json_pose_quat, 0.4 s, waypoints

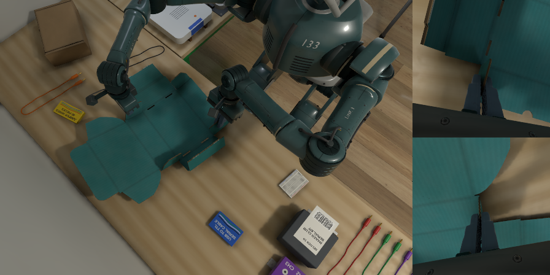R 578 -257 852, 5 -2 -100, -5 -100 2, 4. L 390 -16 844, 29 1 -96, -3 -100 -2, 5. Base. Camera 683 259 1725, -24 -28 -93, -73 69 -2
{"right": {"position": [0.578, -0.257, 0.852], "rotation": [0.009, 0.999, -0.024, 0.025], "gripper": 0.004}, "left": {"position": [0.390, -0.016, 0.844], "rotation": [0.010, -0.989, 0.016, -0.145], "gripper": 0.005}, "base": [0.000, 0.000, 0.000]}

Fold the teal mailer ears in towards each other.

{"right": {"position": [0.538, -0.251, 0.854], "rotation": [-0.005, 0.996, -0.013, 0.086]}, "left": {"position": [0.428, -0.020, 0.840], "rotation": [-0.002, -0.997, 0.009, -0.075], "gripper": 0.004}}
